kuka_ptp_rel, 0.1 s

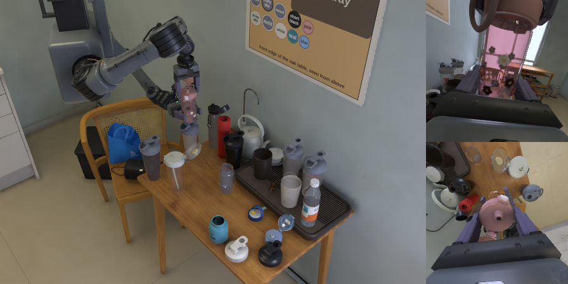R joints 125 22 -112 118 -69 25 81, 399 -82 446, 1 -1 -100, -98 -22 0, 71. L joints 25 34 -76 108 16 11 -146, 407 -98 339, 43 -89 17, -90 -43 0, 70. Torso joints 538. Base. Camera 194 -1639 1410, 15 77 -62, 98 -21 -2

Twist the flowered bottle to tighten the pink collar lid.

R: GRIP(60.8)
L: PTP_REL {A1 -0.02, A2 0.01, A3 0.03, A4 0.02, A5 -0.05, A6 0.02, A7 0.22}
L: GRIP(93.9)
